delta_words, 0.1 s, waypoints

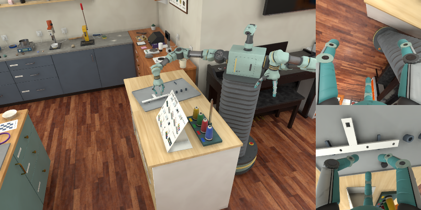R -42 1145 1847, 12 99 -7, 97 -13 -19, 53, tips 0 -35 146, 30 17 147, -30 17 146. L 722 854 1363, 0 100 0, -90 0 43, 142, tips 0 82 147, 71 -41 147, -71 -41 147. Base. Camera 1232, -3 57 82, 100 5 0

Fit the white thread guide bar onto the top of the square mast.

R left 45 down 23 away 13 tipaway 3 ccw 5 tipleft 7 close 1t500500500i500500500m500500500 L right 0 tipaway 0 B500500500
